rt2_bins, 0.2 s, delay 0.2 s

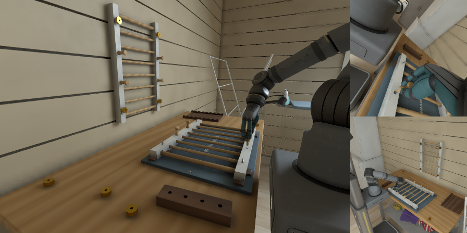R 249 -163 94, 0 1 -100, 35 94 0, 4, tips 13 30 104, 20 44 105, 6 49 105. Base. Camera 216 474 309, 45 -86 -24, -89 -46 0

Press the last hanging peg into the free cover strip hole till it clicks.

0 128 128 128 128 128 128 255 128 128 128 128 128 128 128 128 128 128 128 128
